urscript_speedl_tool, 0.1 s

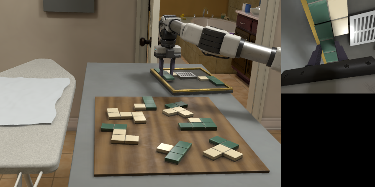R 134 451 1651, 1 100 0, 97 -1 25, 37. Base. Camera 495, 1 32 95, 100 -4 0

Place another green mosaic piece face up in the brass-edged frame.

speedl(in_tool([0.000, 0.000, 0.025, 0.00, 0.00, 0.00]), a=5)
rq_move(198)
set_base([0.000, 0.000, 0.00])
